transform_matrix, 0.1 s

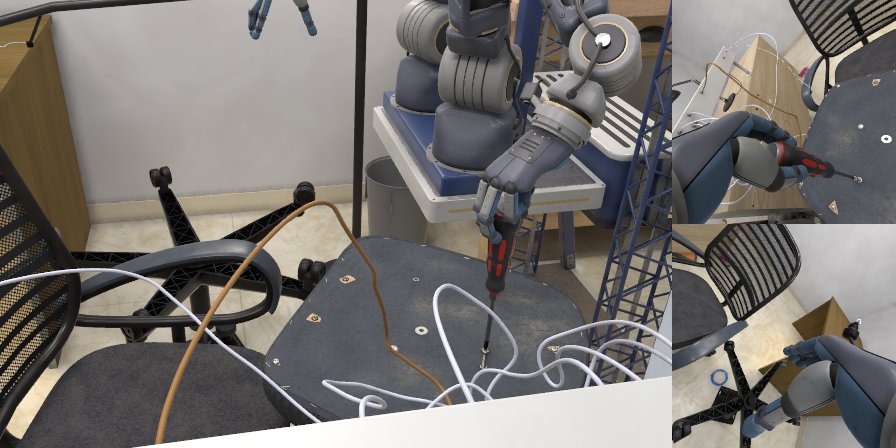R 521 8 951, 0 0 -100, 100 0 0, 81, tips 13 -10 103, 18 89 104, 3 90 105, -11 90 102. L 339 582 875, 4 2 -100, -92 -39 -4, 21, tips 12 -20 104, 20 -53 105, 4 -54 105, -8 -36 47. Camera 650 1224 1289, -16 -84 -51, -98 18 1
right matrix: 0.000 1.000 -0.002 0.521 1.000 0.000 -0.001 0.008 -0.001 -0.002 -1.000 0.951; gripper: 0.081; thumb: 0.013 -0.010 0.103; index: 0.018 0.089 0.104; middle: 0.003 0.090 0.105; ring: -0.011 0.090 0.102
left matrix: 0.390 -0.920 0.037 0.339 -0.921 -0.390 0.025 0.582 -0.008 -0.044 -0.999 0.875; gripper: 0.021; thumb: 0.012 -0.020 0.104; index: 0.020 -0.053 0.105; middle: 0.004 -0.054 0.105; ring: -0.008 -0.036 0.047

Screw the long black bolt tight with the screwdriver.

right matrix: -0.001 1.000 0.000 0.521 1.000 0.001 0.000 0.008 0.000 0.000 -1.000 0.951
left matrix: 0.760 -0.649 0.021 0.337 -0.649 -0.759 0.047 0.583 -0.015 -0.049 -0.999 0.875; gripper: 0.007; thumb: 0.013 -0.041 0.098; index: 0.018 -0.046 0.103; middle: 0.005 -0.040 0.098
